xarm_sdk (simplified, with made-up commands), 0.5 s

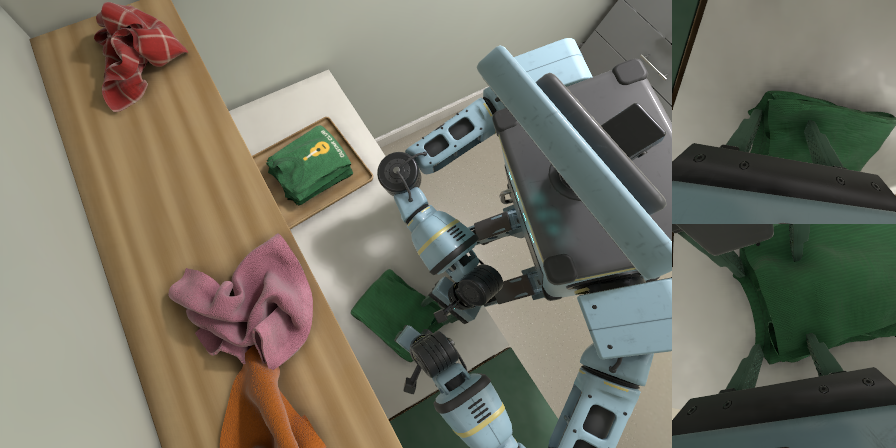R 294 151 29, 26 11 -96, 67 -74 9, 61. L 379 225 27, 2 -13 -99, 67 -73 11, 61. Base. Camera 580 236 1044, -6 -34 -94, -99 15 0
right.set_servo_cartesian([294.0, 151.4, 28.9, 174.5, -15.5, 43.8])
right.set_gripper_position(471)
left.set_servo_cartesian([378.6, 224.5, 27.5, 173.9, 4.4, 42.1])
left.set_gripper_position(470)
base.move(0.0, 0.0, 0.0)

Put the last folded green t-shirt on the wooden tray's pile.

right.set_servo_cartesian([294.0, 151.4, 24.0, 174.5, -15.5, 43.8])
left.set_servo_cartesian([378.6, 224.1, 22.9, 173.9, 4.4, 42.1])
base.move(0.1, 0.1, 0.0)
